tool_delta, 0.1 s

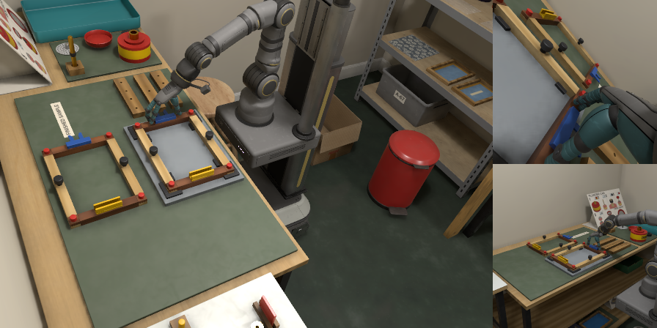R -133 927 1088, -2 100 2, -86 -1 -51, 81, tips 13 -9 104, 20 88 105, 5 88 105. Base. Camera 985, 9 71 70, 99 -13 0

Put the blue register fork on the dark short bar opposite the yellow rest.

R498499462500505500500t500499500i500502500m500502500 B500500500
